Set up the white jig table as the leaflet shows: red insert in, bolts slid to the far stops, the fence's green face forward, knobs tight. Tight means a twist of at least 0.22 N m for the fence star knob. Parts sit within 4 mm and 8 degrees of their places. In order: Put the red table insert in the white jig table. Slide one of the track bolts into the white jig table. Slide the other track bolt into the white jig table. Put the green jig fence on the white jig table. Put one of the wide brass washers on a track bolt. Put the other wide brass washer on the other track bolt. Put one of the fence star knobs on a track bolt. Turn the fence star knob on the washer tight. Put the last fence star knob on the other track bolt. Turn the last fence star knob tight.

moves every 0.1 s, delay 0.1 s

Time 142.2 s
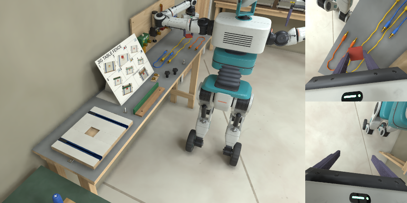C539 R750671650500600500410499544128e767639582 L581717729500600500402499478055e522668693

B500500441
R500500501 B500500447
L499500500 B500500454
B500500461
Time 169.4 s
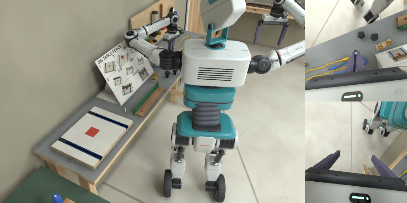C539 R674671593500600500401500510128e713638539 L534715638500600500434500425006e471666601

hold
hold
B499500495
B499500481
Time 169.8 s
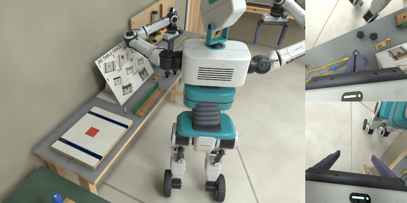C539 R674671592500600500401500511128e713638539 L535715638500600500433500426006e471666602

B500500463
R501500499 B501500452
L502500500 B500500451
B500500461
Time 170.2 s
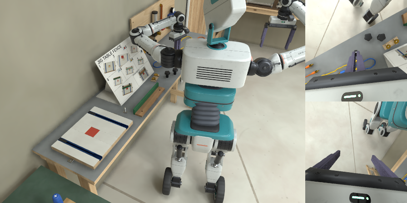C539 R682671579500600500403500524128e714639521 L550715643500600500424500435006e483666616

B500500479
L499500500 B499500497
R499500502 L498500500 B498500510
B495500519
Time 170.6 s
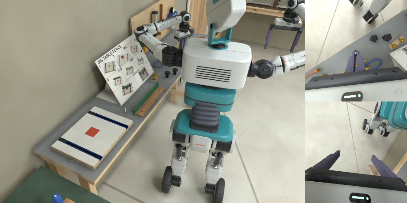C539 R683671576500600500404500526128e714638517 L553715643500600500422500437006e485666618

R500500500 B493500528
R500500500 L499500500 B491500536
B489499543
B487499550
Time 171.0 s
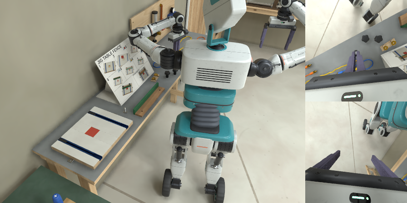C539 R676671584500600500401500516128e713638528 L539715636500600500430500429006e474666603

L500500499 B485499557
R499500500 B483499564
B482499569
B482499572
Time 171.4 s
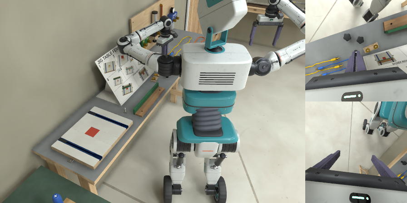C539 R661671594500600500400500496128e708638546 L517715618500600500445500417006e459666573

L499500500 B481499575
B480499578
B480498579
B480498579
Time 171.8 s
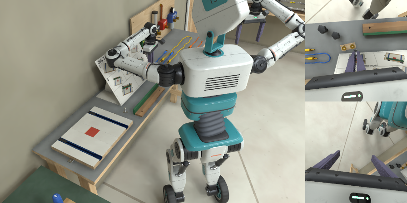C539 R641671602500600500404500472128e698638568 L495715591500600500466500406006e450666534

B480499578
B480499577
B481499574
B482499569
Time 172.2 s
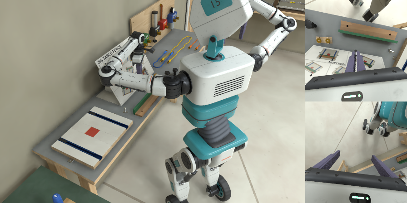C539 R619671605500600500413500450128e683638586 L480715560500600500490500401006e450666493

B484499564
L501500500499500500500 B485499559
B486499552
B488499545
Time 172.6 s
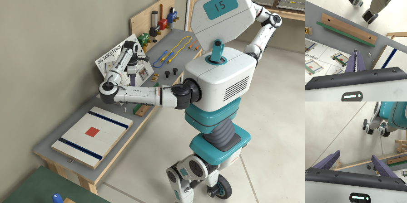C539 R602671604500600500424500435128e669638597 L474715534500600500508500400006e457666463

R501500500 B491500537
L500500501 B493500529
B495500521
B497500512
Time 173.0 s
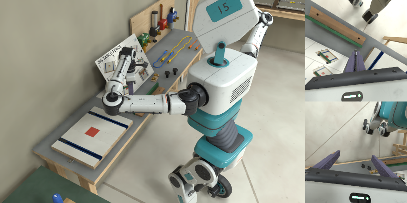C539 R594671603500600500430500428128e661638601 L473715520500600500518500402006e462666449

R501500501 L500500502
L500500502
hold
hold
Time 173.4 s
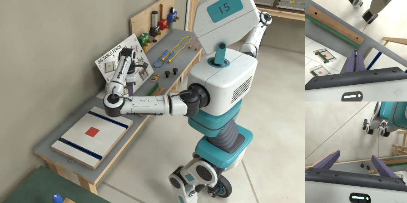C539 R594671603500600500431500428128e660638601 L473715520500600499518499402006e462666448

R500500499
hold
hold
L500500493500503500500
L501500484500507500500
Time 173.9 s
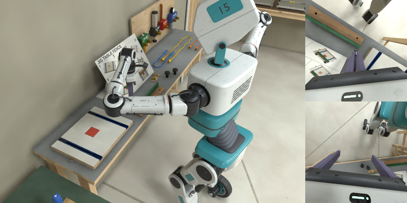C539 R594671603500600500431500428128e660638601 L473715520500600500518500402006e463666447

L502500475500512500500
L502500469500515500500
L501500465500516500500
L502500464500517500500
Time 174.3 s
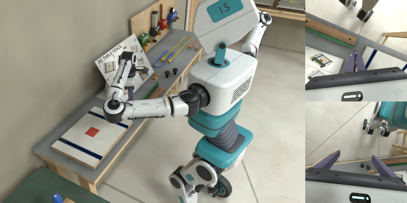C539 R594671603500600500431500428128e660638601 L474715508500600500498500400006e465667433

L502500464499517499500
L502500464499517500500
L502500464499517500500
L502502465499516500500
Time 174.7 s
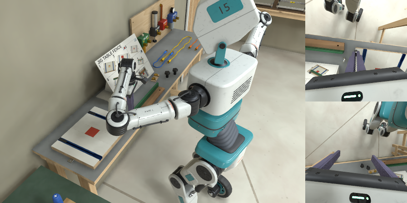C539 R593671603500600500431500428128e660638601 L475715492500600501472500404006e471667417

L501515471500513500500
L501527480500509500500
L500529489499505500500
L500524497
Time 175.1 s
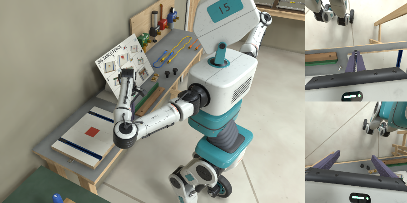C539 R594671603500600500431500428128e660638601 L475723480500600500455500410006e478668406

L500514500
hold
hold
hold
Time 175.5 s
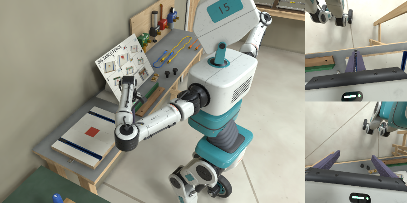C539 R594671603500600500431500428128e660638601 L475728480500600500455500411006e478669406

hold
L495504504500501499500
L490507508
L492509506501501500500
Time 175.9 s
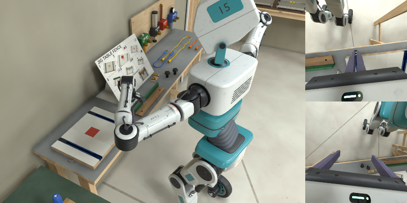C539 R594671603500600500431500428128e660638601 L473730482501600500454500411006e477669407

L496509502
L499506500
hold
hold
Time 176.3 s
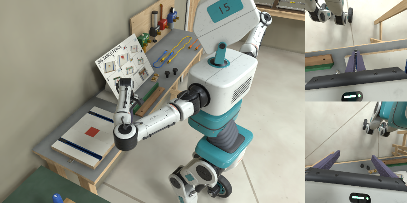C539 R594671603500600500431500428128e660638601 L472732482500600501453501411006e477670407

hold
hold
L498499501499500500500
L496499502
L495500503
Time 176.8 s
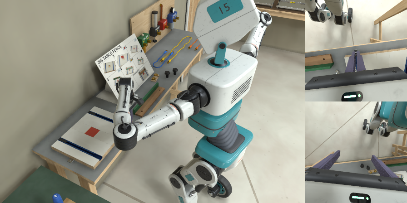C539 R594671603500600500431500428128e660638601 L471732483500600500454500411006e477670408

L495500503
L495500502
L495500502
L496500502
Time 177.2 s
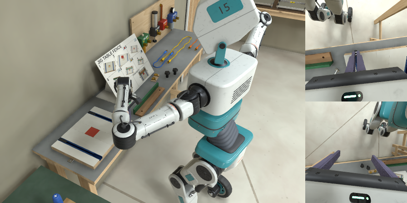C539 R594671603500600500431500428128e660638601 L469732484500600500453500411006e476670409

L496500502
L495500503
L495500503
L495500502
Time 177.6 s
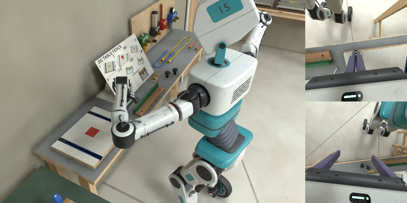C539 R594671603500600500431500428128e660638601 L467732485500600500454500411006e475671411

L495501502
L496501502
L496501502
L495501502
